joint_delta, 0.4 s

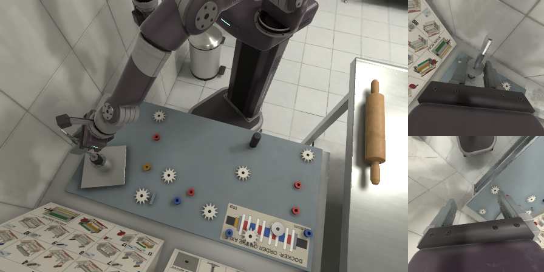R joints -26 13 27 114 0 26 26, 345 -51 282, 0 0 -100, 0 100 0, 94. L joints 1 58 21 57 90 23 67, 713 109 233, 63 -39 -67, -52 -85 0, 38. Torso joints 815. Base. Camera 593 533 849, -26 -33 -91, -80 61 1

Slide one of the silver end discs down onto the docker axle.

L500606531391571501424497 B500500500
